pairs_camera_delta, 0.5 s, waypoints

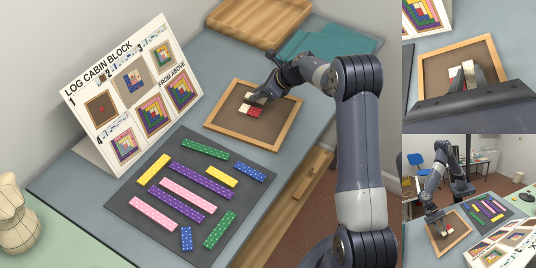R 173 -126 1480, -56 29 78, 45 -68 57, 26. Base. Camera 1083, -2 -66 -75

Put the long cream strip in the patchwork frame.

position x=-2 y=+9 z=+5 rotation rx=-0.6 ry=-0.7 rz=-0.1 grip=-26 | base forward=+0 left=+0 turn_left=+0.0
